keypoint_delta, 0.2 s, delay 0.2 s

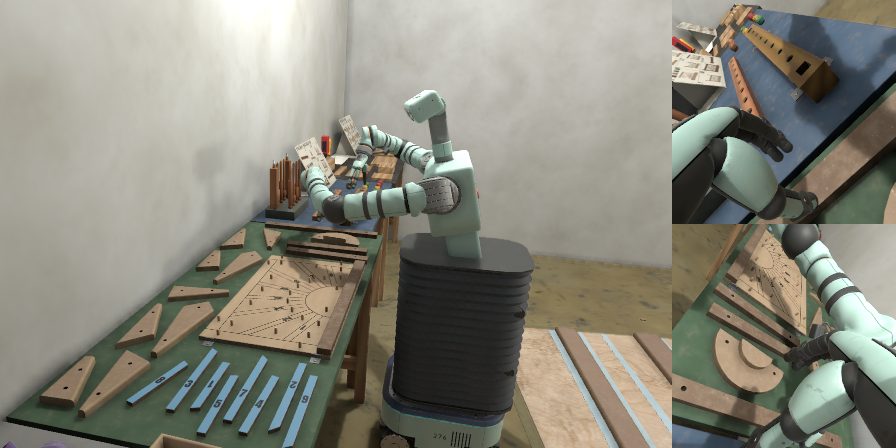R 105 443 1801, 0 100 0, -54 0 -84, 81, tips 13 -10 103, 18 89 104, 3 90 105. L -39 580 1789, 0 100 0, -20 0 -98, 43, tips 13 -12 105, 18 -67 105, 4 -67 105. Base. Camera 638, 1 32 95, 100 -4 0

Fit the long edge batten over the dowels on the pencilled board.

R500500500500500500500500500t500500500i500500500m500500500 L500539499501499505499499496t500497500i500503500m500503500
